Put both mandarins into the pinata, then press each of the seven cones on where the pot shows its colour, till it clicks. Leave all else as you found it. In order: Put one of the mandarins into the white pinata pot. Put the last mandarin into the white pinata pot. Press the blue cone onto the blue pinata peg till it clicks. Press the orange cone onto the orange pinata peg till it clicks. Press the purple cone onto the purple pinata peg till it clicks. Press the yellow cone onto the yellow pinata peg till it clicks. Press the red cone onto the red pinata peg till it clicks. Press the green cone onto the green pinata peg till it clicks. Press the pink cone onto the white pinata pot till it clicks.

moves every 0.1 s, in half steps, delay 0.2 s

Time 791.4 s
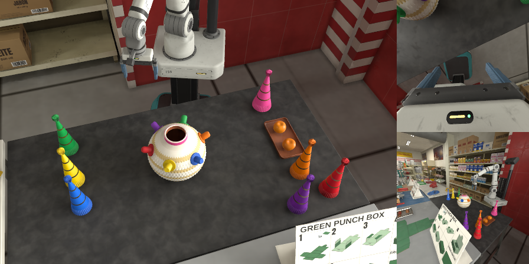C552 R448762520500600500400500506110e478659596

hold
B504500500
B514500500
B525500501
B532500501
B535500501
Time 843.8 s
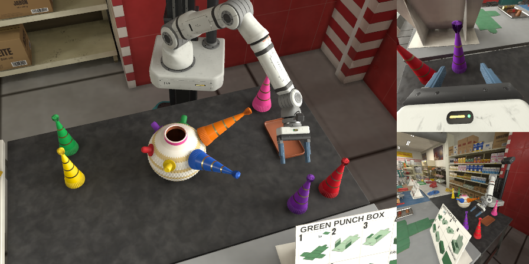C552 R596788432508551415401495488084e539700531

R503506494500500498500
hold
hold
R502524469
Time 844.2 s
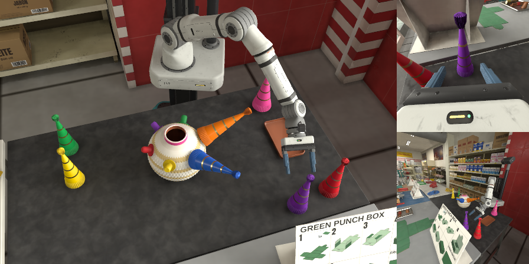C552 R599791428509550414401500490084e541704529

R505546441
R503556429
R505544439
R504536449
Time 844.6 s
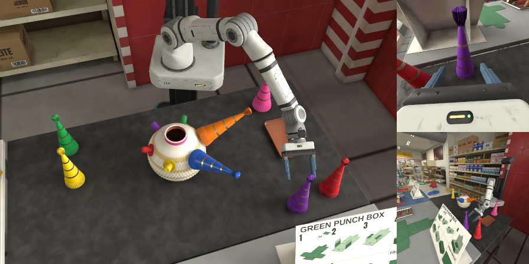C552 R599797422509550414401500490084e542710525

R503534455500498500488
R502526464
R501516476
R502508488
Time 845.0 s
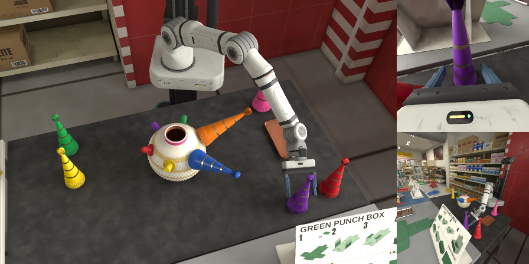C552 R600806409509550414401500489080e543725516

R501502496
hold
R500500502500500500460
R500498502500500500460
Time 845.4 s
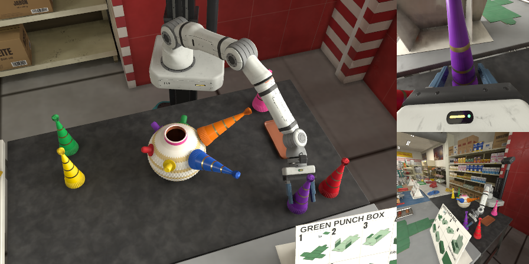C552 R601808407510550414401500489072e543727515

R500498500500500500460
R500500500500500500460
R500500500500500500490
R500498500500500500490
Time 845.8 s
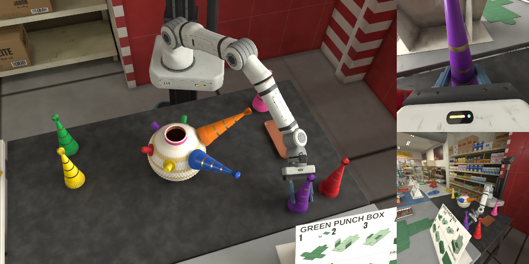C552 R600808407510550414401500489054e543727515

R500498500500500500490
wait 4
R494468503500504496500
R485436508501508492500
R464414519506518487500
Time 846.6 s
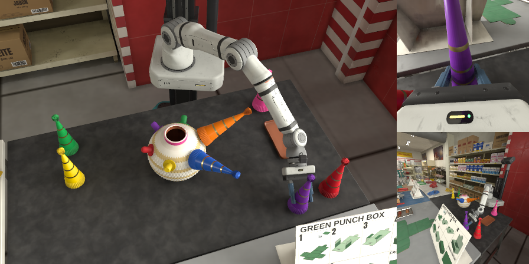C552 R600808407509550414401500489054e543727515

R443414527510526483500
R428420533510530481500
R416428537510530481500
R410436539512530480500
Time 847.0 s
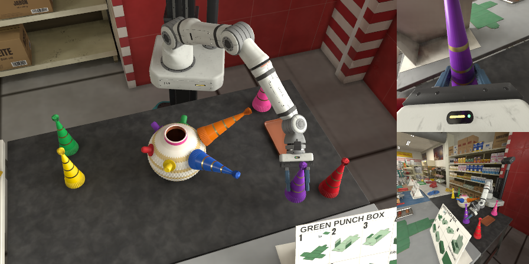C552 R592790411503553415401511504054e538712520

R406442542512530480500
R405448544512530482500
R403452546510530483500
R401454546510530483500
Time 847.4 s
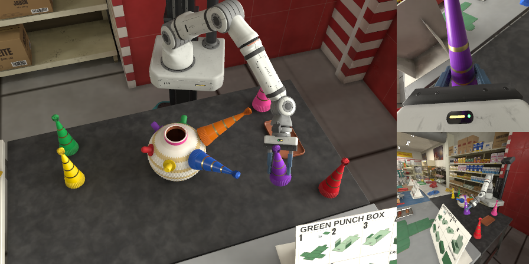C552 R573776420493560420406524526054e528694527

R401454548510528483500
R401456548510528483500
R401460550508528483500
R401460550508530485500
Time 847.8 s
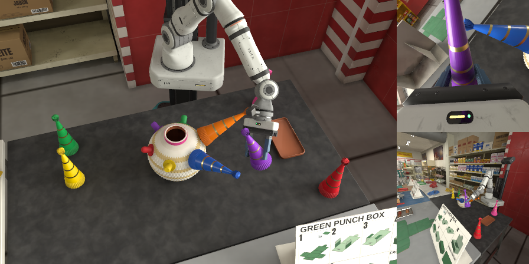C552 R552766430486566427418533546054e516680536

R402460552508530485500
R404462552508528483500
R402464552508528483500
R402466554508528483500
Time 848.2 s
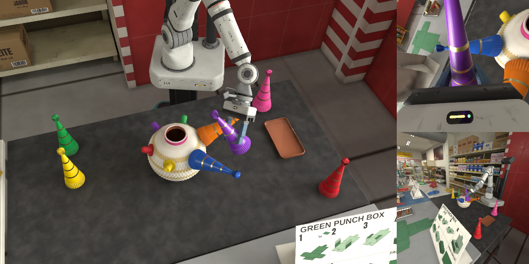C552 R529757442479573435436540565054e501668551

R402470556506530483500
R402474556506530483500
R400478557506530483500
R400482559506530483500
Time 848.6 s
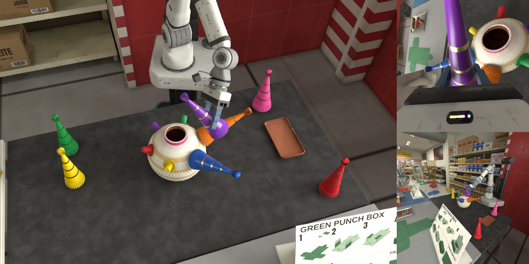C552 R508750454476579443457544579054e490662564

R401488561506530483500
R401496561506532485500
R400504559506532485500
R402514558506532483500
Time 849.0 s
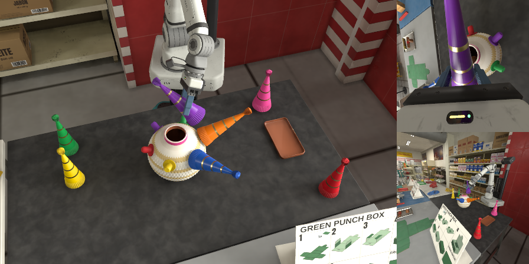C552 R489748465475583450478545587054e484659574

R402524558504534483500
R406536556506534483500
R410546553506534483500
R417556547506534483500
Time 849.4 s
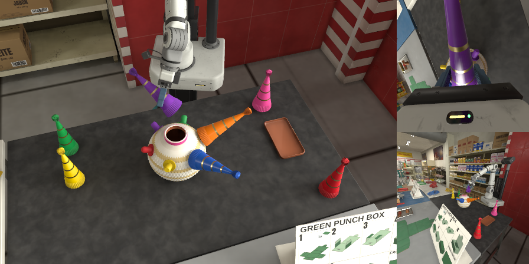C552 R468752477475588460505543590054e481659584

R425564542506534483500
R439572530504534481500
R456574520504532481500
R475560507502526484500
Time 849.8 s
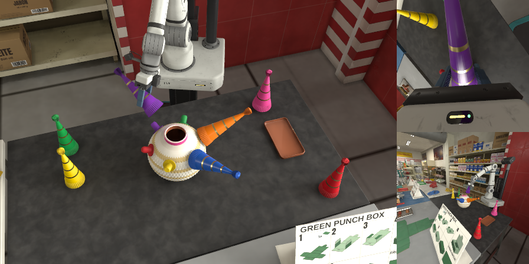C552 R451764487479593469533536587054e480659583

R490544499501518488500
R498522498501510494500
hold
hold
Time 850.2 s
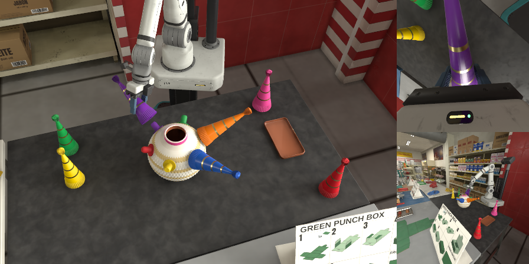C552 R446776488484595474551530580054e476660573

hold
R507506493
R516510486500498500500
R518512484
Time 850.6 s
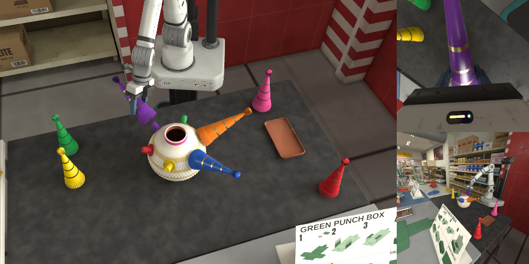C552 R447777488484595474552530580054e476660571

R514510486
R516510486
R518512484
R518512482
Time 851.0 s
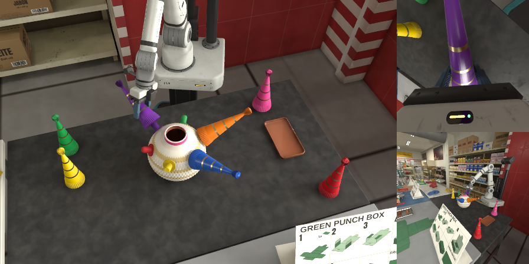C552 R450779485485595474551530580054e476660568

R518512484
R514510486
R511508491
R507504495
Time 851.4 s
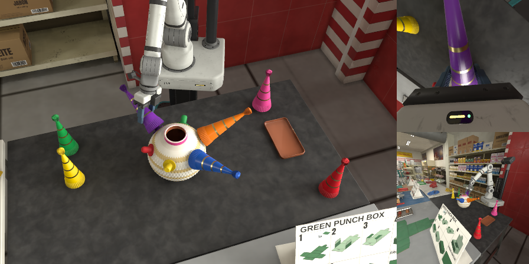C552 R454782481485595474551530581054e476662563

hold
hold
hold
R500500500
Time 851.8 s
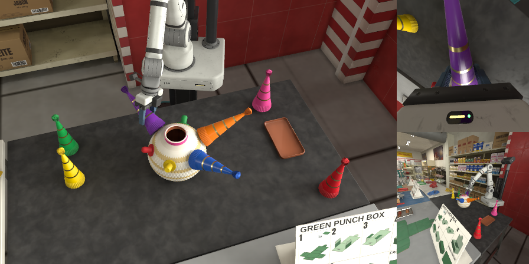C552 R455782481484595474551530580054e476662562

R498498500
hold
hold
R500498502500500500520
R500500500
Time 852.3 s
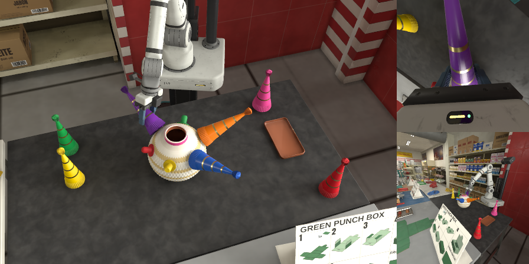C552 R455782481485595474551530580054e476662562

hold
hold
hold
hold
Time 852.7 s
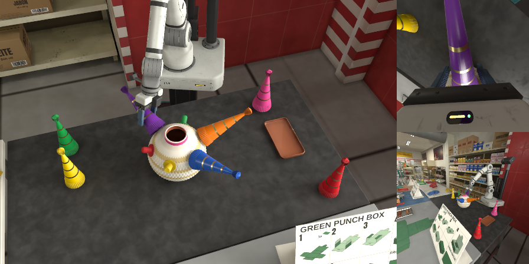C552 R455782480485595474551530580074e476662562

hold
hold
R505472507500500500510
R510444515502500502500
R510418515509498507500
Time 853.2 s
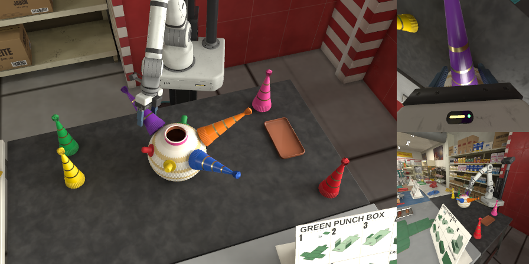C552 R455782481485595474551530581074e476662562

R502408502518496514500
R486416471525494521500
R471436443525494525500
R454472423524494529500
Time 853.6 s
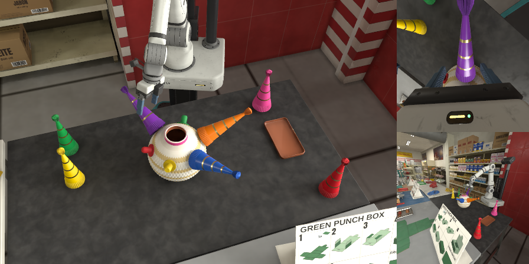C552 R455762481476596484546526585084e479660570

R441504417522494532500
R437528417520494532500
R436542419520494530500
R436550423518494530500
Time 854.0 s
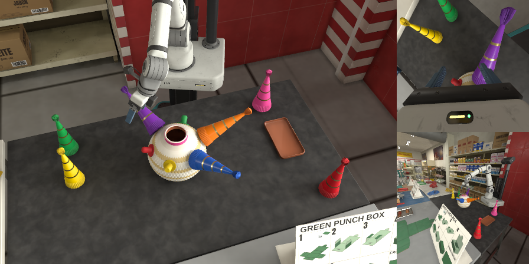C552 R444761464456590498537520591084e477666548

R434556425518494530500
R435560429518494528500
R435560431518496528500
R433560434518496530500
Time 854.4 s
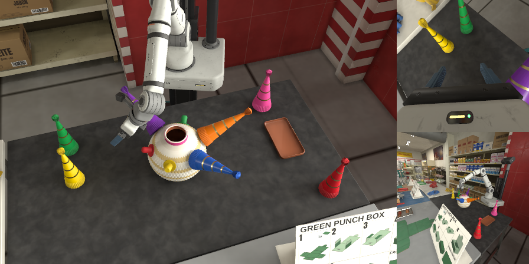C552 R432770450441580507531515594084e475676530

R431560434518494530500
R428560440520494530500
R425558451520496530500
R436548470517498524500
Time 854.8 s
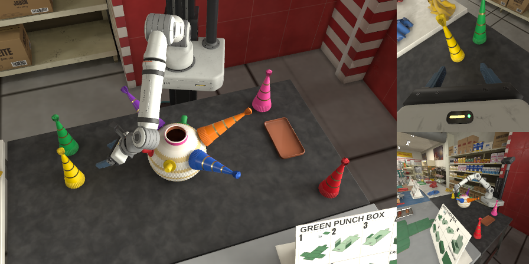C552 R416784435423562516525506597084e470701506

R452534488512498517500
R473514497
R490504499500500504500
hold
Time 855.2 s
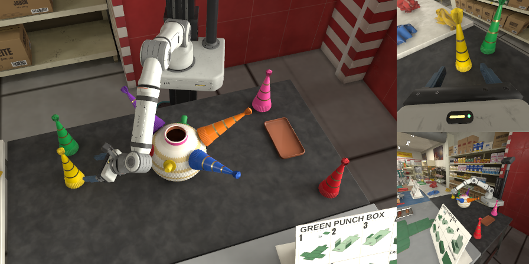C552 R406792431416551521524500597084e467714498

hold
R465524510
R430546519
R418556522
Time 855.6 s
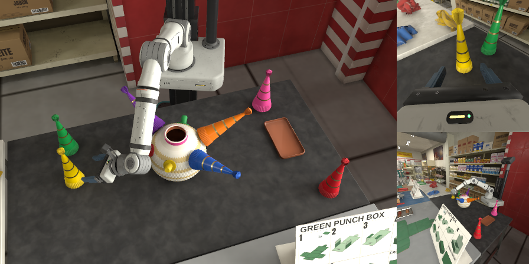C552 R405792430416550521524501597084e466715498

R428546519500498500500
R439538516
R447534513500500500488
R461528511
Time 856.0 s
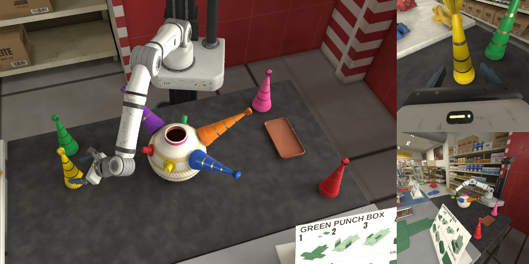C552 R387804435416550521524500597084e456721497

R471518510
R484508504
hold
hold
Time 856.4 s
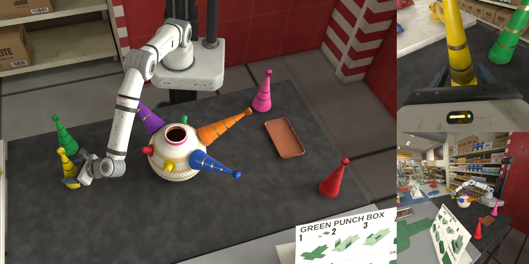C552 R381808437416550521524500597072e452724497

R500498502500500500460
R500500502500500500460
R500500500500500500460
R500500500500500500460
R500498500500500500460
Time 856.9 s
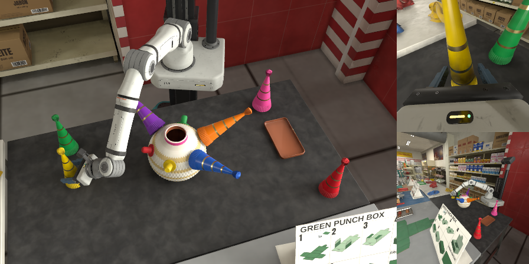C552 R381808437416550521524500597064e452725497

R500498500500500500490
R500500500500500500490
R500500502500500500490
hold
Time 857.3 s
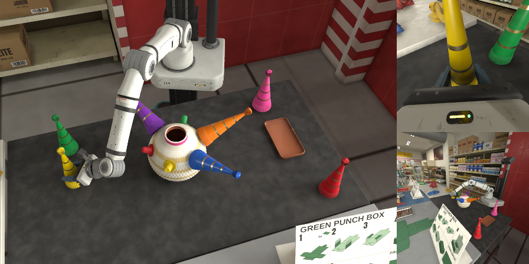C552 R381808437416550521524500597054e452724497

hold
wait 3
R502476500503496496500
R504452498507492493500
R517446490510486487500
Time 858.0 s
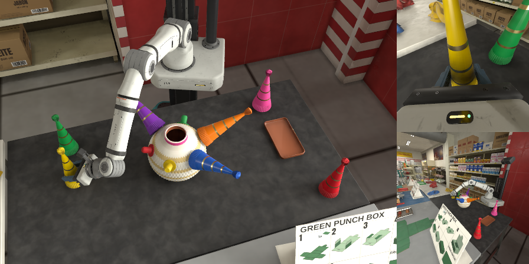C552 R381808437416550521523499597054e452724497

R531458476516480480500
R550464464519476477500
R563466458517474478500
R575468452515472478500
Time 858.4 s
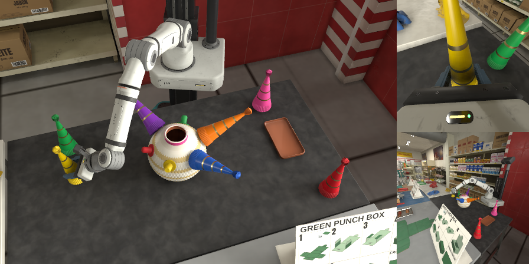C552 R385798433420558516511488599054e454716500

R578468450515472478500
R582470450515472478500
R584470449515472476500
R589470453515470476500
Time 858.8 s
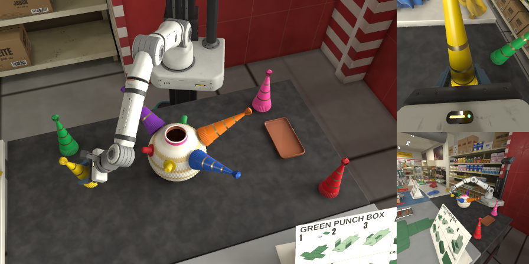C552 R404790422429570507485475596054e462711501

R589470455515470478500
R589470457513470478500
R590472459513470478500
R590472463511470478500
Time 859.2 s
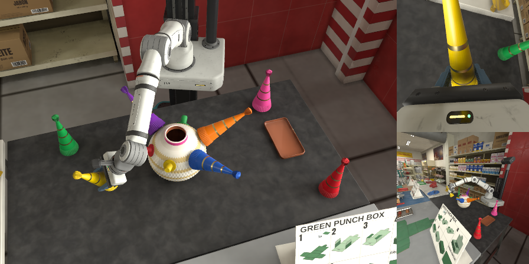C552 R421785413439579502462469587054e467710500

R591472467511470478500
R589474471511470478500
R586476475511470478500
R586480481511470478500
